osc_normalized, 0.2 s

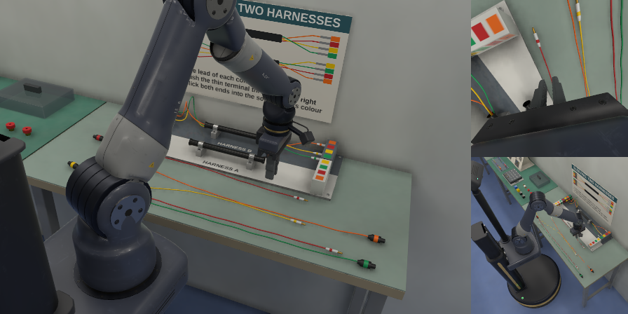R 474 -146 59, 0 0 -100, -100 -3 0, 14. Base. Camera -381 -430 691, 76 34 -55, 44 -89 6

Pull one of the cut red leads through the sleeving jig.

[0.001, -0.011, -0.170, 0.000, 0.000, 0.000, 0.75, 0.000, 0.000, 0.000]
